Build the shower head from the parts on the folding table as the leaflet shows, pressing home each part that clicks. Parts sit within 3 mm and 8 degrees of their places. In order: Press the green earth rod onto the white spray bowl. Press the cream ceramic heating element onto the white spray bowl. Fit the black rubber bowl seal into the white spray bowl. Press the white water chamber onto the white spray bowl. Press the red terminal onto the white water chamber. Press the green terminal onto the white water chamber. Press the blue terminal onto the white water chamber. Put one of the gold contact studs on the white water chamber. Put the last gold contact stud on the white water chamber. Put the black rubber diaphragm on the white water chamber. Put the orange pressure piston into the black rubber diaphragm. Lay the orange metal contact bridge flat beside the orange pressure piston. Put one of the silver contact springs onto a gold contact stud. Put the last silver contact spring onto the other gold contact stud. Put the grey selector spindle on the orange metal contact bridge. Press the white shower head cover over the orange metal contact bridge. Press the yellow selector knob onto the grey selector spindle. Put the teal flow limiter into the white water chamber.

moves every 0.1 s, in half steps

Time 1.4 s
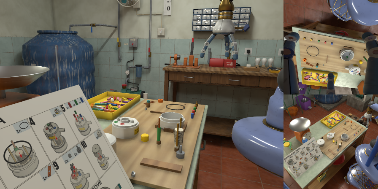C515 R586517486499600500438500422142t500418647i571541647m429541647e652453438

hold
B501504500
B502515500
B503529500
B504538500
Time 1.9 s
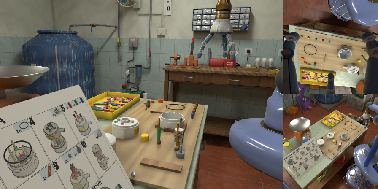C515 R580517480499600500438499422142t500418647i571541647m429541647e648453433

B505541500
B505536500
B503525500
hold
hold
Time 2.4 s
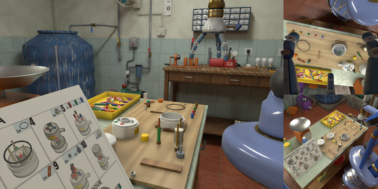C515 R571517470499600500438500422142t500418647i571541647m429541647e637453423

hold
hold
hold
hold
hold
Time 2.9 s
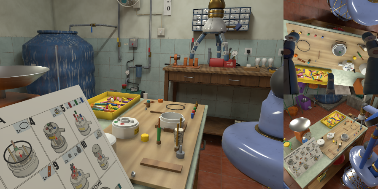C515 R571517471499600500438500422142t500418647i571541647m429541647e637453423

hold
R484512486500502500500t500503500i497499500m503498500
R465526471500504500500t500509500i493496500m507496500
R446538454500506500500t500512500i490494500m510494500
R439544446500506500500t500510500i491494500m509495500
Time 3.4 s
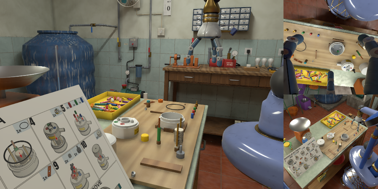C515 R563523464500600500435500424127t500429647i562536647m438536647e634452422

R434550442500506500500t500507500i491495500m509495500
R431550443500506500500t500506500i491495500m509495500
R430550442499506502500t500505500i491495500m509495500
R430550440499506502500t500506500i491495500m509495500
R432552441499506502500t500507500i491495500m509495500
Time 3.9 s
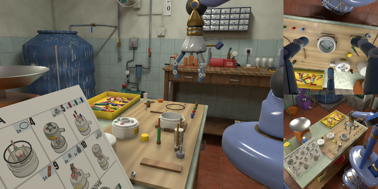C515 R545536448501600500431501427100t500439647i549528647m451528647e618449418

R432552441499506502500t500508500i491494500m509495500
R430552440499506502500t500508500i490494500m510494500
R430550442499506502500t500508500i490494500m510494500
R430550442499506502500t500508500i490494500m510494500
R431550443499506502500t500508500i495498500m505497500
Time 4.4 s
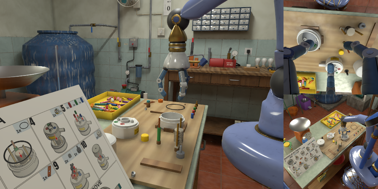C515 R528550433501600500428501431069t500451647i534520647m466520647e598451411

R434552442499508502500t500510500i495498500m505497500e428522461
R433550444501508503500t500508499i498499499m501499499
R444542453501506503500t500509498i486491496m514492496
R461532469t500502500i499499500m501499500
R481518485t500504499i496498499m504498499
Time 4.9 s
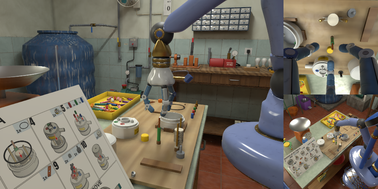C515 R514561421501600501424501435051t500462646i527515646m473515646e582457402

R494506495t500502501i505503502m495503502
Ri504502501
Rm497502501
R500502500t500502500i497498500m503498500
R500520500t500507500i491495500m508495500
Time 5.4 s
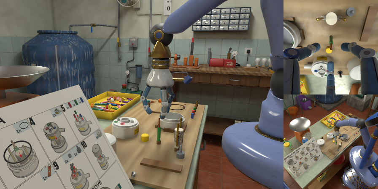C515 R514562421500600500424500435051t500465647i529516647m471516647e581457402

R500540500t500512500i489494500m511494500
R498554499t500512500i489494500m511494500
R498556499t500512500i489494500m511494500
R500546500t500512500i489494500m511494500
R502532501t500508500i495497500m506497500
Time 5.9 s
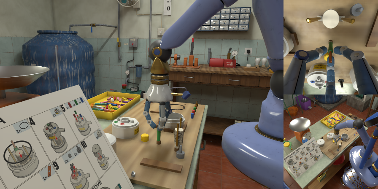C515 R514575420501600500424501435014t500484647i513508647m487508647e574461401

R502516501t500506500i495497499m505497499
Rt500503499i495497498m505497498
Rt500506497i490494495m510494495
R500500500t500510494i486492491m514492491
Rt500511494i485491491m515491491
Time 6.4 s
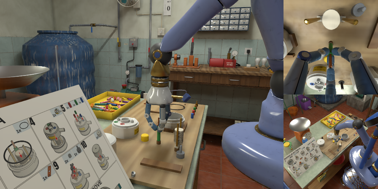C515 R514576421500600500424500435007t500488646i510505646m490505646e573461401

hold
hold
R500484500
R501470503
R504462520
R508464541
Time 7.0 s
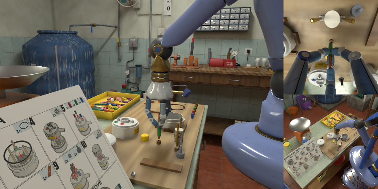C515 R514571422500600500424500435007t500488646i510505646m490505646e576460402

R512464565
R518466583501500498500e507492523
R520468592e503496523
R520470597
R520474597501502498500
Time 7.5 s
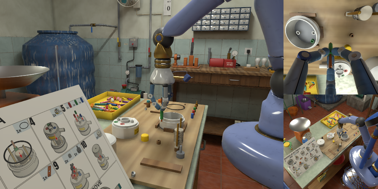C515 R518563443500600500424500435007t500488646i510505646m490505646e579458409

R518482591
R514500566501500498500
R508516541
R504516520
hold
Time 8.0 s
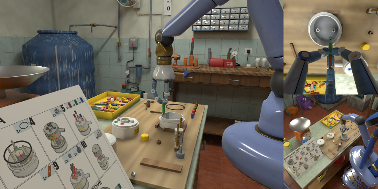C515 R521563458502600500424501435007t500488646i510505646m490505646e575460415

hold
hold
R501510498501500503500
R503522497502500505500
R503528497
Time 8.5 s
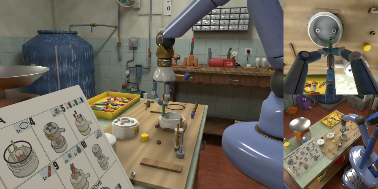C515 R521565458500600501424501435007t500488646i510505646m490505646e575459415

R503528499
R501528498
R500524500
R500520500
R500516500
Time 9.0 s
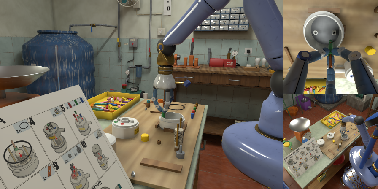C515 R521572458499600501424500435007t500488646i510505646m490505646e572461415

R500516500
R500514500
R500508500
hold
hold
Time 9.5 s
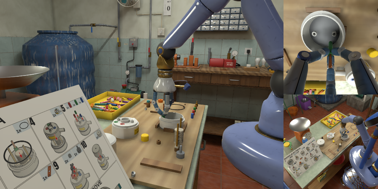C515 R521575458499600501424500435007t500488646i510505646m490505646e571462416

hold
R500508500t500515492i482489488m519488487
R500516500i480488487m520488486
R502522501t500516491
R502526501i481489487
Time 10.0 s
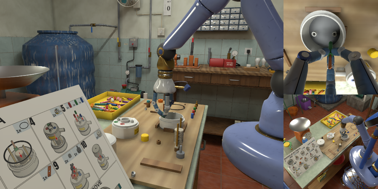C515 R521576458499600502424500435005t500489645i509505646m491505646e570462416

R501524498498500499500i480489486m520489486
R501520498e486510496
R500512500
R500502500
R500496500
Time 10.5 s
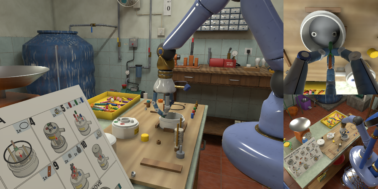C515 R521576458499600501424500435006t500488645i509505645m491505645e570463415

R500492500
R500492500
R500494500
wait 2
R500500500t500512494i484491490m516491490
R500504500t500504498i494497497m506497497
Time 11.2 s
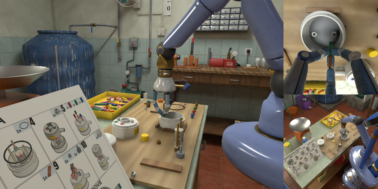C515 R521575458499600501424500435006t500488646i509505646m491505646e571462415

Rt500499500i501500500m499500500
Rt500499500i501501500m499501500
Rt500498500i501501500m499501500
Rt500498499i501501499m499501499
Rt500499499
Rt500494500i506504500m494503500
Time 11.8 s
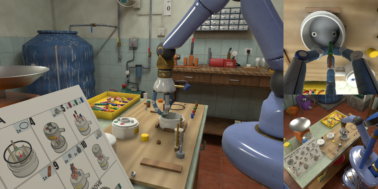C515 R521575458499600501424500435013t500485645i512507645m488507645e570462415

Rt500493501i508505501m492504501
Rt500493501m493504501
hold
Ri502501500
Rm499501500
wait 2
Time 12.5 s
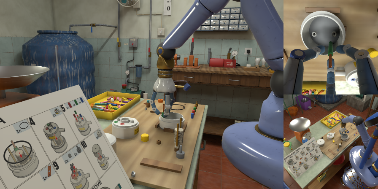C515 R521575458499600501424500435030t500477646i520511646m480512646e570462415

R502478501t500495500i505503500m495503500
R502456501t500489500i510506500m491505500
R500442500t500485500i514508500m487508500
R501442494t500484500i514508500m486508500
R506454468i510506500
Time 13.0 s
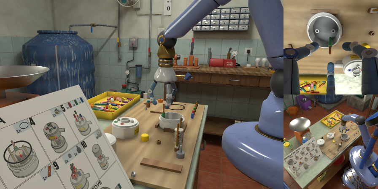C515 R521563457499600501424500435064t500459647i535520646m466520647e576459414

R513470438m494503500
R516484415
R519490405499500497500
R519494403
R519496403
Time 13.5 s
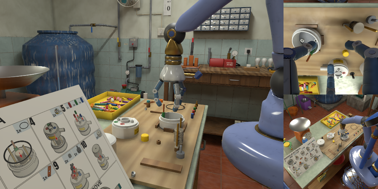C515 R526560434499600501424500435072t500456647i538522646m462522647e589453409

R518500401
R519504405
R514510425
R510514448
R505510474
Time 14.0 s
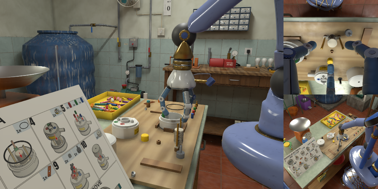C515 R530562415500600501424501435072t500456647i538522646m462522647e596451407

hold
R500500500498500499500
hold
R500502500t500503500i498499500m502499500
R500518500t500508500i493496500m507496500
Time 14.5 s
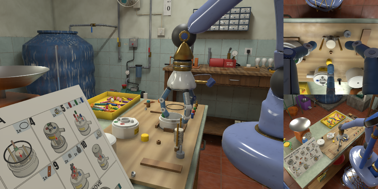C515 R530563415500600500424500435070t500457647i537522646m463521647e596452407

R500536500t500512500i490494500m510494500
R500550500t500512500i490494500m510494500e467512481
R502554501t500512500i490494500m511494500e463514479
R502544501t500512500i490494500m511494500
R502530501t500507500i490494500m510495500
